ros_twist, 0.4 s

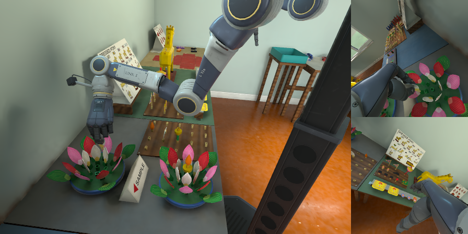R 362 -400 401, 0 0 -100, 91 42 0, 96, tips 15 -12 123, 21 106 124, 4 106 125, -13 107 122, -28 104 102. L 404 448 173, 1 -1 -100, 73 -68 1, 0, tips 14 -37 124, 23 -50 126, 6 -54 125, -10 -40 62, -22 -39 57. Base. Camera -132 666 604, 57 -63 -53, -72 -69 5

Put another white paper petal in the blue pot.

right_twist: {linear: {x: 0.000, y: 0.002, z: 0.001}, angular: {x: 0.00, y: 0.00, z: 0.00}}
right_gripper: {position: 0.096}
right_thumb: {thumb_x: 0.000, thumb_y: 0.000, thumb_z: 0.000}
right_index: {index_x: 0.000, index_y: 0.000, index_z: 0.000}
right_middle: {middle_x: 0.000, middle_y: 0.000, middle_z: 0.000}
right_ring: {ring_x: 0.000, ring_y: 0.000, ring_z: 0.000}
right_little: {little_x: 0.000, little_y: 0.000, little_z: 0.000}
left_twist: {linear: {x: -0.040, y: 0.089, z: -0.135}, angular: {x: -0.04, y: -0.03, z: 0.60}}
left_gripper: {position: 0.000}
left_thumb: {thumb_x: 0.000, thumb_y: 0.000, thumb_z: 0.000}
left_index: {index_x: 0.000, index_y: 0.000, index_z: 0.000}
left_middle: {middle_x: 0.000, middle_y: 0.000, middle_z: 0.000}
left_ring: {ring_x: 0.000, ring_y: 0.000, ring_z: 0.000}
left_little: {little_x: 0.000, little_y: 0.000, little_z: 0.000}
cmd_vel: {linear: {x: 0.000, y: 0.000}, angular: {z: 0.000}}
